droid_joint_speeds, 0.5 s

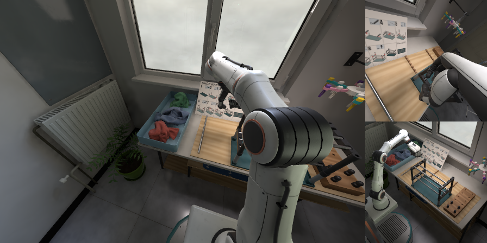R joints -20 20 76 -66 100 58, 661 95 290, -5 2 -100, 43 -90 -4, 9, tips 24 45 155, 25 89 156, 9 62 105, -14 57 93, -31 56 85. Torso joints 458. Base. Camera 21 181 731, 70 21 -68, 29 -96 0

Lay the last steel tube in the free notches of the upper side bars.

[-0.28, 0.74, -0.64, -0.27, 0.62, 0.56, 0.94, 0.000, 0.000, 0.000, 0.000, 0.000, 0.000, 0.000, 0.000, 0.000, 0.000, 0.000, 0.000, 0.000, 0.000, 0.000, 0.000, 0.000, 0.000, 0.000]
